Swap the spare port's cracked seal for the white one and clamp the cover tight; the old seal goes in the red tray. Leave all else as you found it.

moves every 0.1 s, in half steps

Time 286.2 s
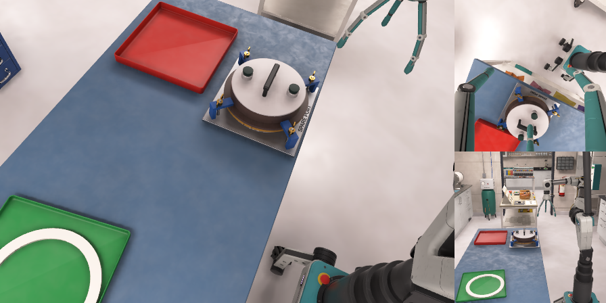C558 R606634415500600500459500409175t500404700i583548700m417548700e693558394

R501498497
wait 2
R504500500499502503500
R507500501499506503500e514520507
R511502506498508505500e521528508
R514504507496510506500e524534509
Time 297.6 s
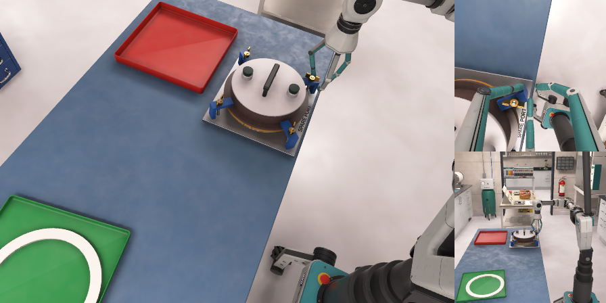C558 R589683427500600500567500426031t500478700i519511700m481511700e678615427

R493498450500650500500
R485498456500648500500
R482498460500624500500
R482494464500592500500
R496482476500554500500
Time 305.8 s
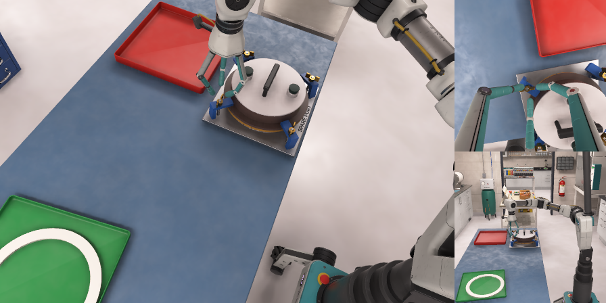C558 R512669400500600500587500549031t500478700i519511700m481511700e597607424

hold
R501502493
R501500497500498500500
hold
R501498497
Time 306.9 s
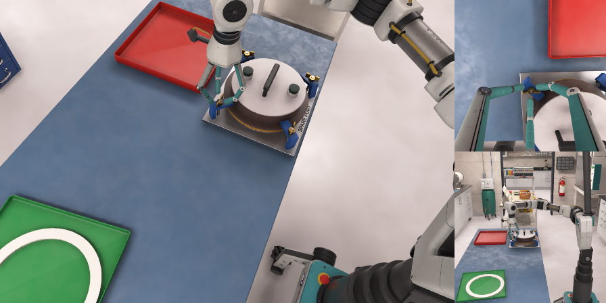C558 R511674399500600500581500559031t500478700i519511700m481511700e596609424

R512510497500406500500
R509502496500370500500
R505498498501352502500
R503498497500346500500
R501498497500342500500e500500500
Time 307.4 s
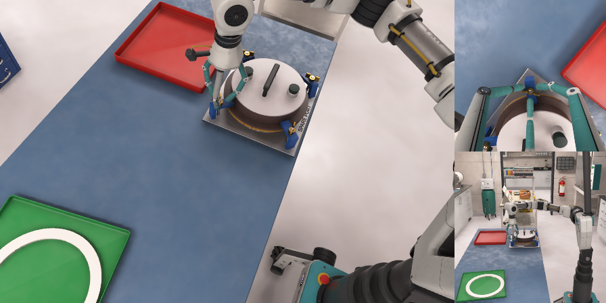C558 R512676398500600500516500599032t500477700i519511700m481511700e597611425

R501498497500342500500t500501499
R501494497500350500500
R501470497501390502500
R495450494501428502500
R465452472501432502500
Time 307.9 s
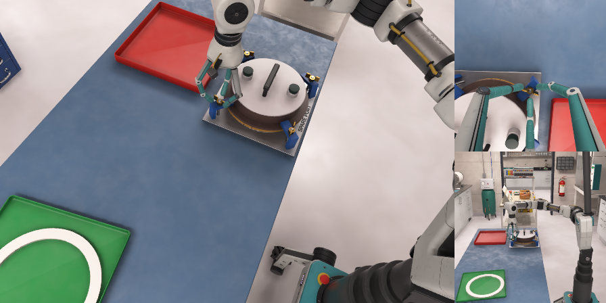C558 R512673398500600500434500575032t500477699i519511700m481511700e597610424

R440478450500416500500
R443518451502418499500
R465546470502438499500
R493562490500464500500
R506568504500490500500
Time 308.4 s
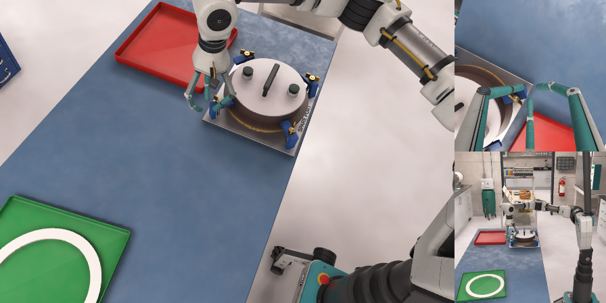C558 R504676392500600500408500540031t500478699i519511700m481511700e588611420

R503554521500540500500
R497536537500590500500
R495514544501628502500e509504505
R501504546501644502500
R510500542500650500500
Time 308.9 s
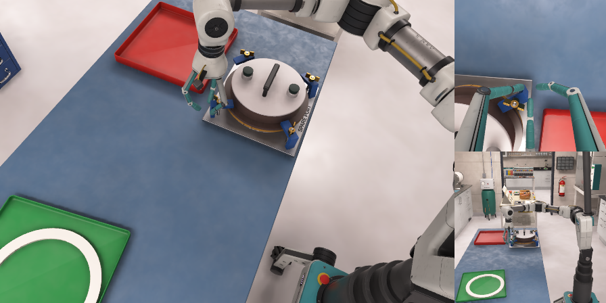C558 R504683399500600500441500581031t500478699i519511700m481511700e590614421

R517498538500646500500
R520498535500622500500t500500501
R518494531500592500500
R508482518500554500500
R496464506502528499500
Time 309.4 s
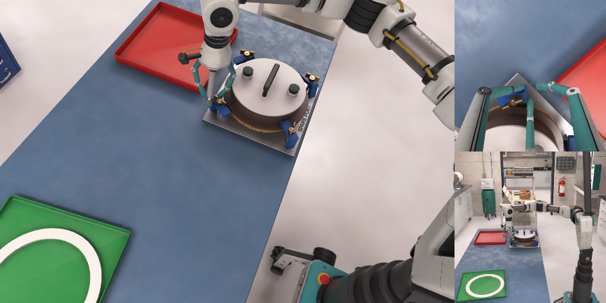C558 R507683405500600499511501599031t500478700i519511700m481511700e594614423

R491438500
R498418490502506499500
R522422466501514502500
R553440437500528500500
R587464411500544500500e551488525
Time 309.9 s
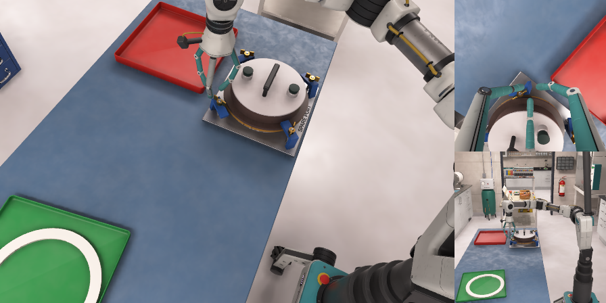C558 R508671403500600500524500597031t500478700i519511700m481511700e595609423

R613480395500556500500e563490529
R633490396500564500500
R648492405499568498500
R661494419499568498500
R666496434497566497500
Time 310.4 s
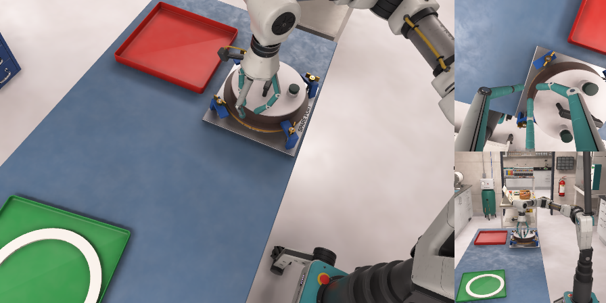C558 R533668384499600501561500579031t500478700i519511700m481511700e609607429

R659496453497560499500
R645498468497552497500
R609510479498538496500
R571518488498524496500
R536518493
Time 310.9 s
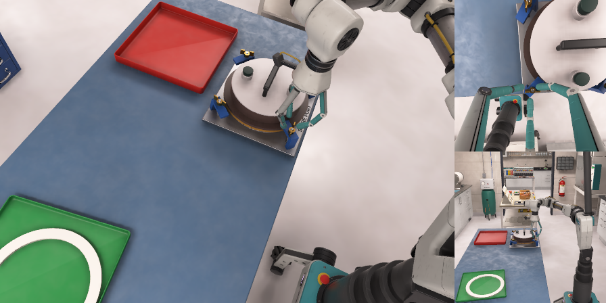C558 R559669378499600500583501556031t500478700i519511700m481511700e627609434

R515510495499506498500
hold
hold
hold
R497508499500492500500
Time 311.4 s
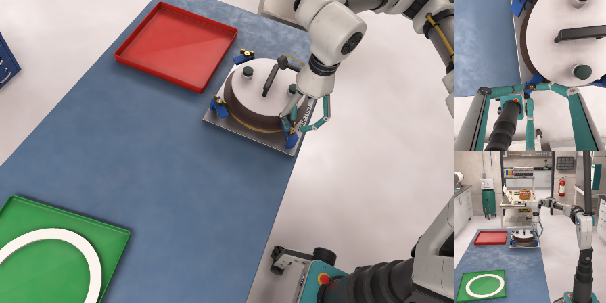C558 R561671378500600500585500553031t500478700i519511700m481511700e628610434

R496520500500484500500e507502501
R496528500500482500500
R498530501502482499500
R504520498501450502500
R509510496501410502500
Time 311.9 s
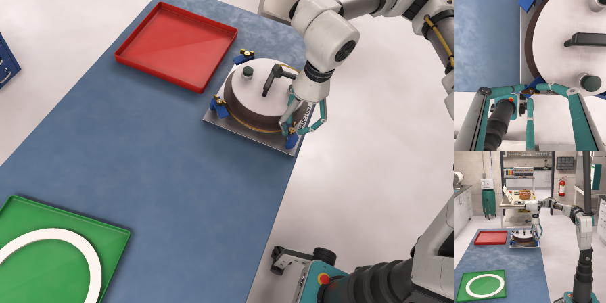C558 R560676378500600500573500568031t500478700i519511700m481511700e628611434

R509502496500374500500
R505498498500356500500e509506500
R503500497500350500500t500500499
R501498497500348500500
R501498497500348500500t500501499
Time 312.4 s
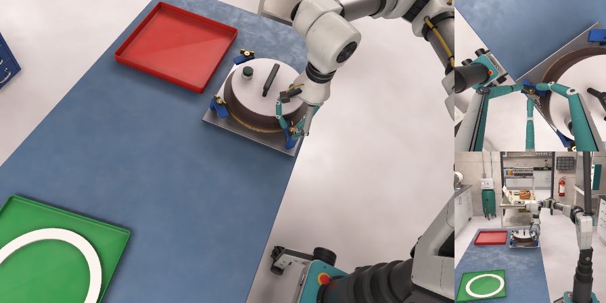C558 R561676378500600500487500599032t500476700i519511700m481511700e629612434

R501498497500348500500t500502499e504502500
R499498498500348500500t500503499
R498494496501360502500t500501500
R500472496501416502500
R504452489500482500500t500499501
